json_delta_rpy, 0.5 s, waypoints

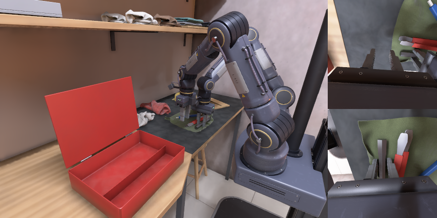R 386 -36 18, 0 0 -100, 100 -3 0, 22. L 430 85 87, 0 0 -100, -9 -100 0, 34. Base. Camera 57 845 471, 51 -77 -38, -83 -56 2

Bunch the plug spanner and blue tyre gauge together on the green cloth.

{"right": {"position": {"x": 0.7, "y": -0.7, "z": -0.2}, "grip": 0.16}, "left": {"position": {"x": 0.0, "y": -0.1, "z": 0.0}}, "base": {"forward": 0.0, "left": -0.2, "turn_left": 0.0}}
